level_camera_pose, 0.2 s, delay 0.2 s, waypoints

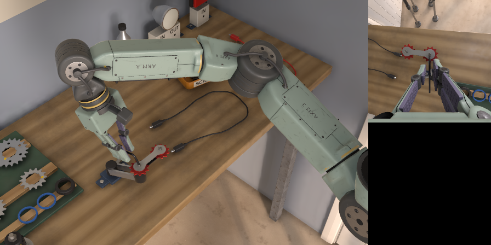R -134 823 703, 29 96 -5, -58 13 -81, 16. Camera 940, 0 72 69, 100 0 0
R466706426529596495442513419016

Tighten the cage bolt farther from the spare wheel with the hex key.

R466706426529596495442513419000
